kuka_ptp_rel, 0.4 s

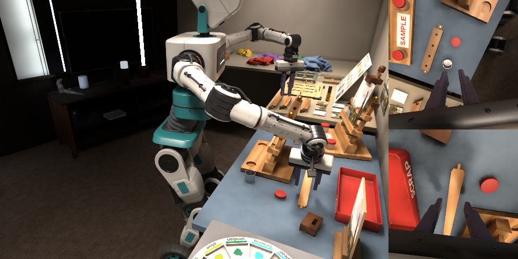R joints 84 56 -107 77 116 -56 -69, 523 -303 46, 8 40 -91, -98 20 0, 52. L joints 106 53 -102 107 99 -88 -18, 443 246 207, 0 0 -100, -95 -32 0, 26. Torso joints 350. Base. Camera 353 -1219 669, -24 87 -43, 97 26 -1

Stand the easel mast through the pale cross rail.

R: PTP_REL {A1 -1.59, A2 -0.77, A3 0.27, A4 -1.19, A5 0.08, A6 0.95, A7 -0.82}
L: PTP_REL {A1 0.00, A2 -0.02, A3 -0.01, A4 0.07, A5 -0.07, A6 -0.01, A7 0.17}
